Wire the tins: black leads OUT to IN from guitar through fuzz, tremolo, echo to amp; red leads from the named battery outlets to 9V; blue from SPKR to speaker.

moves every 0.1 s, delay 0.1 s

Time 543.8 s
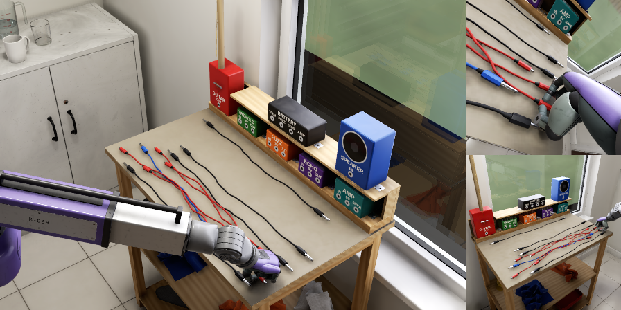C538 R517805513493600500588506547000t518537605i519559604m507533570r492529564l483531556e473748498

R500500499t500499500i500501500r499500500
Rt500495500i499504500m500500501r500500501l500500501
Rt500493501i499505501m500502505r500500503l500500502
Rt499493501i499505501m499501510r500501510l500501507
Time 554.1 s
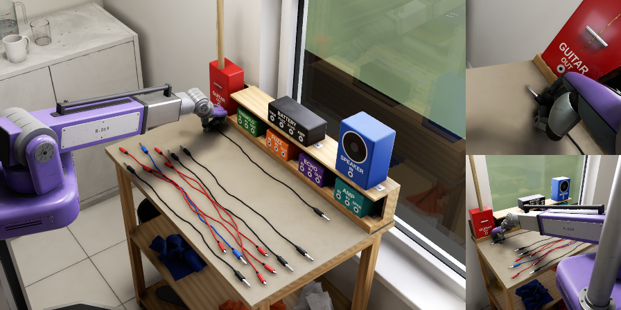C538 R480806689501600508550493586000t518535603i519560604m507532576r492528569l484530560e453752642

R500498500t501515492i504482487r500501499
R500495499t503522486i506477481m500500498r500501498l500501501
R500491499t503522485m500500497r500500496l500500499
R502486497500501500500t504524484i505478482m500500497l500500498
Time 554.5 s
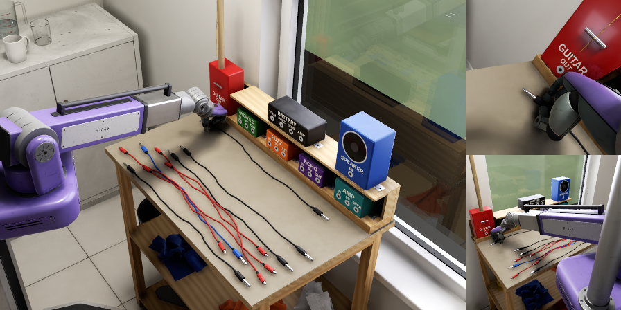C538 R480805690501600508550493586000t516536603i519557603m507533574r492529568l483531560e453751642

R504481496500504500500t505524483i505479483m500500497r500500496
R503479494500508500500i505480484
R498481493500513501500
R490486492499517501500t506524480l501500500
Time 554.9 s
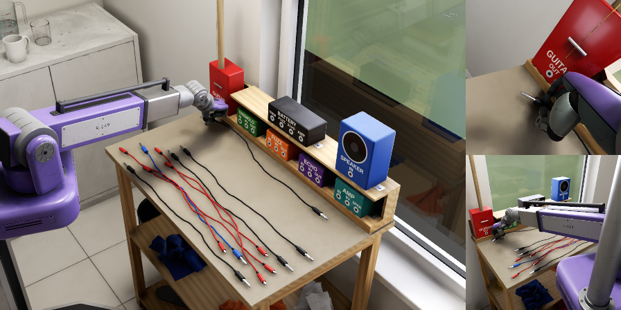C538 R481798688501600508557493582000t515536605i519557603m507533570r492529565l483531557e452745641

R484489492499519501500
R481490492499520501500
R481491492499520501500
R481492492499520501500
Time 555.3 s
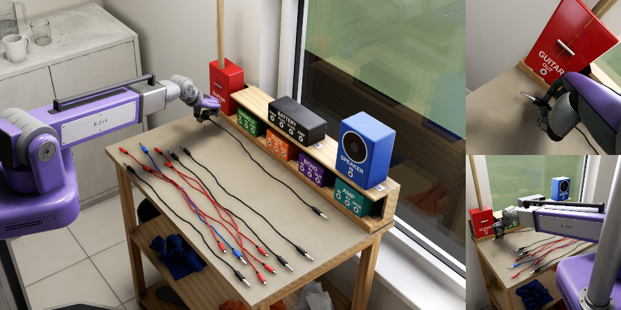C538 R475794685501600506577495564000t515537605i519557603m507533570r492529565l483531557e442741641

R481492492500519501500
R480491493500520501500
R480491493500520501500
R481492492500520501500
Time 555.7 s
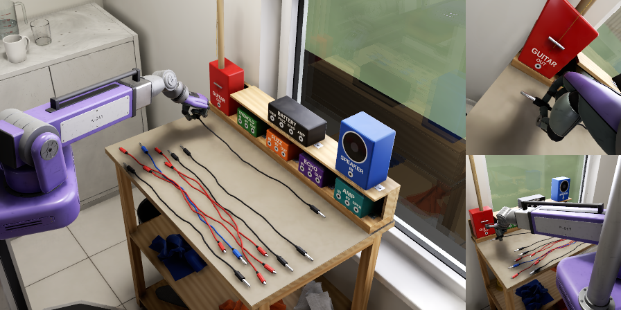C538 R467791682501600506591496540000t515537605i519557603m507533570r492529565l483531557e430738643

R481492492500519501500
R480492492500519502500
R480492493500520502500t507524479i505479484r499500498
R480493493500520502500
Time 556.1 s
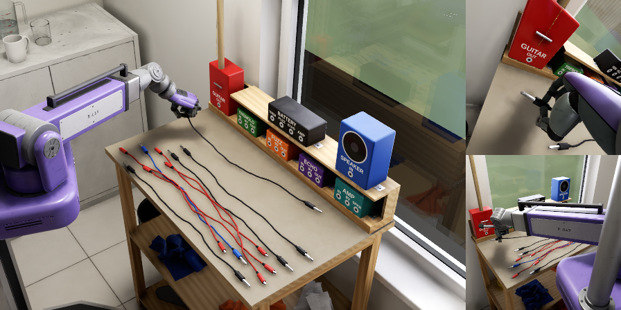C538 R459788679501600506599498514000t515537605i519557603m507533570r492529564l483531557e421735646

R481493493500519501500
R483493493500519502500
R484494494500520502500
R485495496500520502500
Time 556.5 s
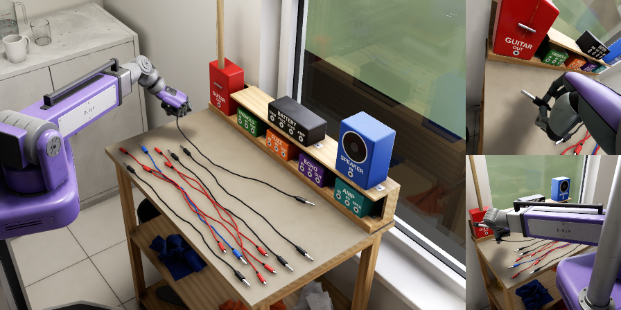C538 R452785676501600506599500486000t516537605i519557604m507533570r492529564l483531557e414732650

R488496497500519501500
R491497499500519502500
R495499501500520502500
R499500503500520502500
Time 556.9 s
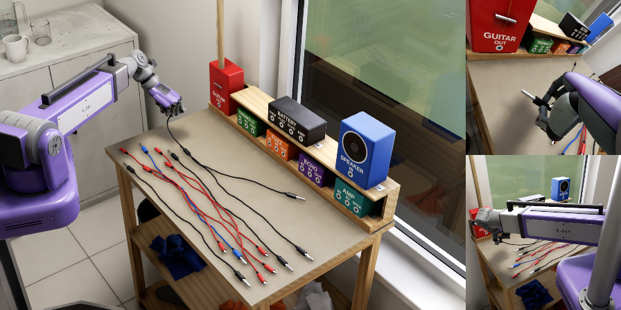C538 R447784676501600506591501459000t516537605i519557604m507533570r492529564l483531557e410731656

R503502504501519501500
R507504506501519501500
R510505508501519501500
R514507511501519501500t506524477i505479484
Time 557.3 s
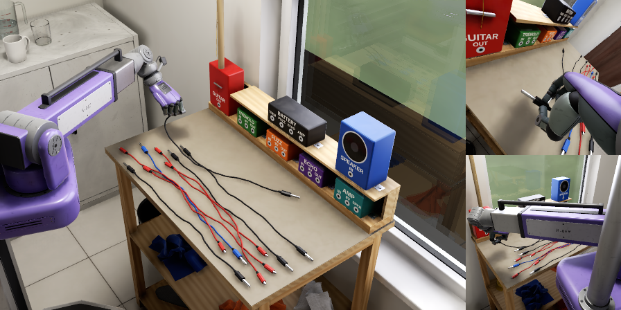C538 R449785678502600507577503436000t516537605i519557604m507533570r492529564l483531557e414731665

R519509514501519501500
R525512517500515501500
R530514521500509500500
R529513519
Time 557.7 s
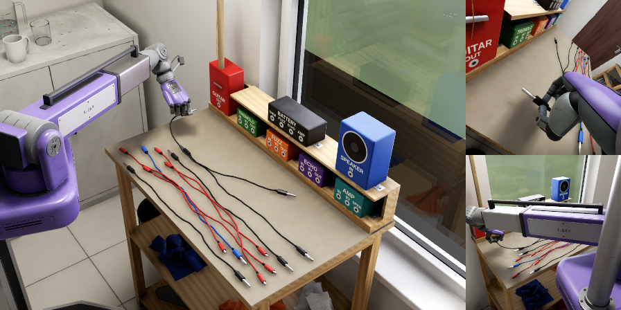C538 R457789685502600507559505420000t518537605i519558604m507533570r492529564l483531557e425735676

R522510515
R513506508
R506502503
hold
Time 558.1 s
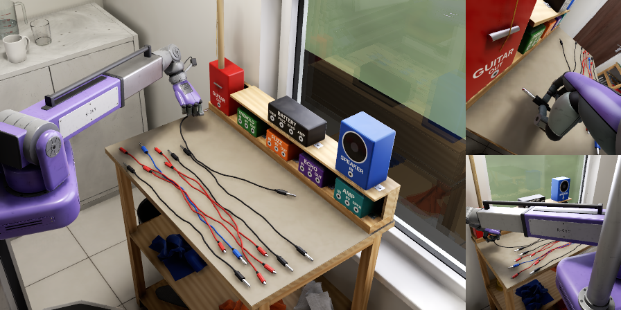C538 R466794690503600507558504419000t518537605i519558604m507533570r492529564l483531557e434739684

hold
R499499499
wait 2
R504499503501497500500
R509500507501495500500
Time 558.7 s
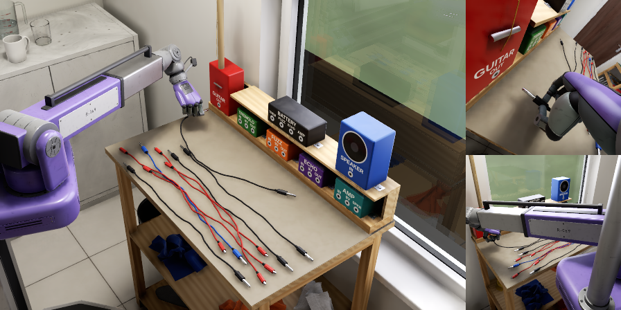C538 R466794691503600508559504419000t518537605i519558604m507533570r492529564l483531557e434739684

R514500510501495500500
R516500511501495499500
R515500510502496499500
R512499508
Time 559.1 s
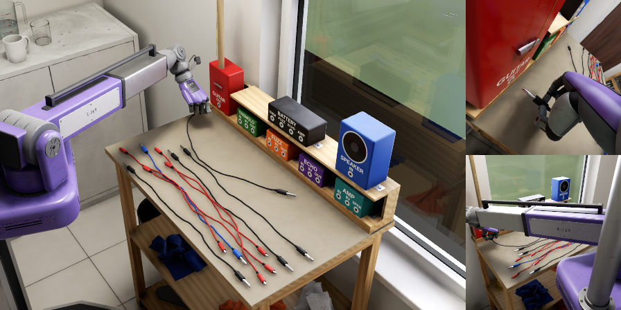C538 R471794695503600509565505424000t518537605i519558604m507533570r492529564l483531557e437739687

R509499506501499500500
R507499504
R505499503
R505499502t504524477i505479485
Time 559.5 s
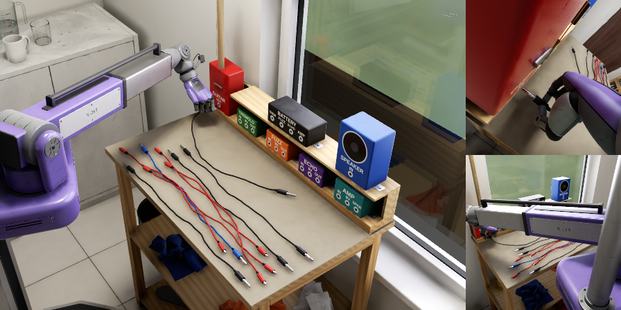C538 R475794698503599510566506425000t518537605i519558604m507533570r492529564l483531557e441739689

R503499501
hold
hold
R502499501
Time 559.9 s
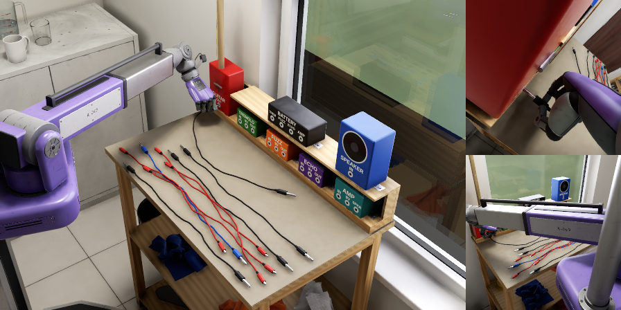C538 R476794699503599510566506425000t518537605i519558605m507533570r492529564l483531557e442739690

R506499503500500499500
R508499505501500498500
R508499505502500498500
R508499505502502499500
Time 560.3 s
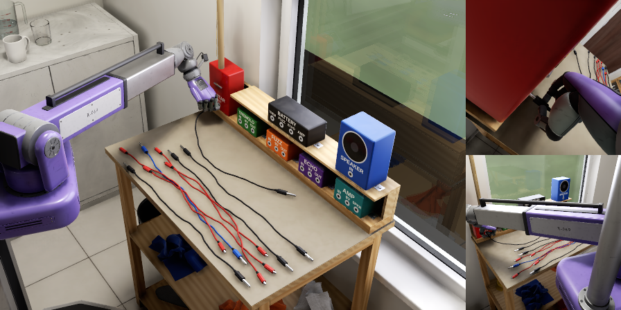C538 R478794700504599511566505425000t518537605i519558605m507533570r492529564l483531557e443740691

R509499506501505499500
R508499506500508499500
R508499505500508500500
R507499504500506501500
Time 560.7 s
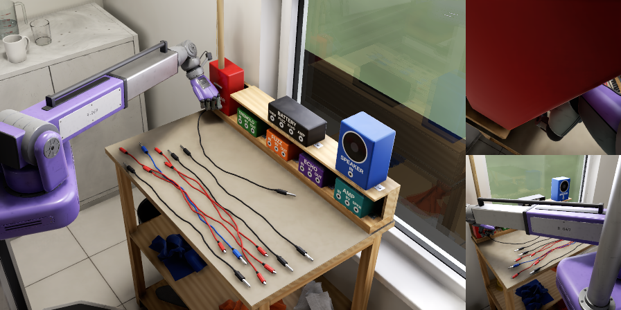C538 R481794702506599511560505420000t517537604i519558605m507533570r492529564l483531557e446740694

R507499504
R506499503500501500500
hold
R505500502
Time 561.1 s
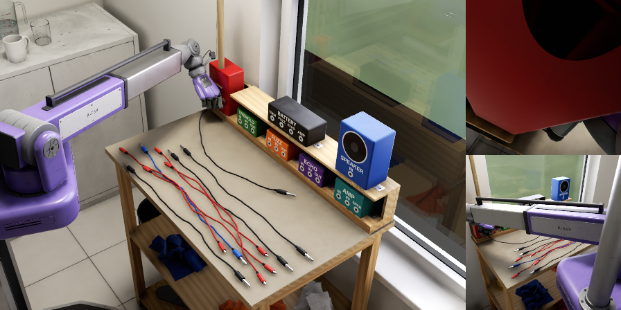C538 R482794703506599511556506418000t515538604i519558605m507533570r492529564l483531557e449740697

hold
hold
R503500501t505515490i503488493r500500499
Rt501500500i500500499r500500499l499500500
R502500500t500499500i500501500r499500500l499500500
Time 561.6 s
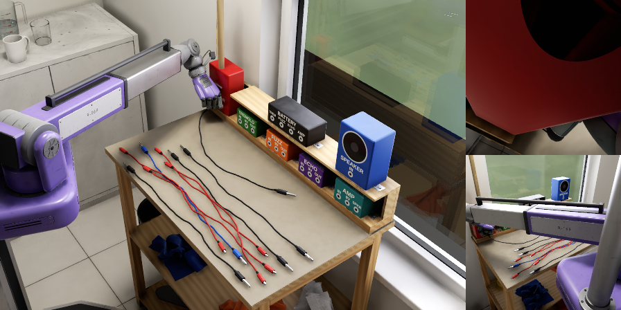C538 R482794703507599511556506418000t515538604i518559605m507533570r492529564l483531557e449740697

R501500499r499500500l501500500
R499500498t500499500i500499500r500500501l501500500
R498499497t501498500i500501500r501500500
R496498496t501495500i500504500m500500501l500500501
